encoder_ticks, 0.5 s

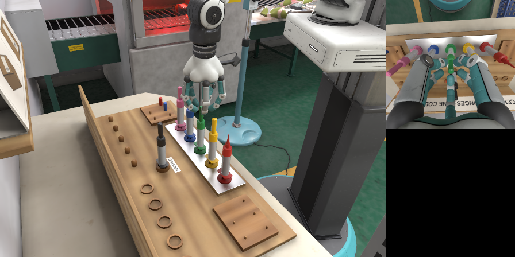R joints -23 29 120 0 30 -33, 471 177 183, 0 0 -100, 55 83 0, 30, tips 0 -23 147, 22 -7 147, 14 18 147, -13 18 147, -22 -7 146. Torso joints 789. Base. Camera 554 879 588, -7 -82 -56, -100 8 1
1785,2381,3417,2051,2391,1667,30,0,-23,147,22,-7,147,14,18,147,-13,18,147,-22,-7,146,789,0,0,2048

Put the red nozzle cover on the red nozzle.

1908,2332,3398,2050,2461,1600,30,0,-23,147,22,-8,147,14,18,147,-14,19,146,-22,-7,147,789,0,0,2048
